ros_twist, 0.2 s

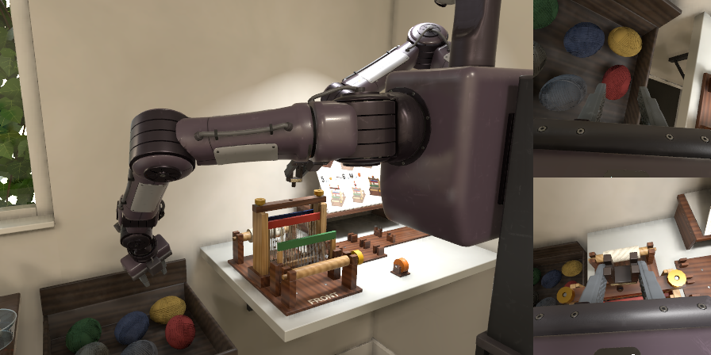R 533 43 320, 76 0 -65, -6 -100 -7, 39. L 594 443 70, 53 -26 -80, 15 -91 39, 42. Base. Camera -376 645 537, 85 -48 -21, -49 -87 0

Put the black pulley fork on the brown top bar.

right_twist: {linear: {x: 0.005, y: 0.068, z: -0.089}, angular: {x: -0.24, y: -0.03, z: 0.20}}
right_gripper: {position: 0.032}
left_twist: {linear: {x: 0.000, y: 0.000, z: 0.000}, angular: {x: 0.00, y: 0.00, z: 0.00}}
left_gripper: {position: 0.042}
cmd_vel: {linear: {x: 0.000, y: 0.000}, angular: {z: 0.00}}
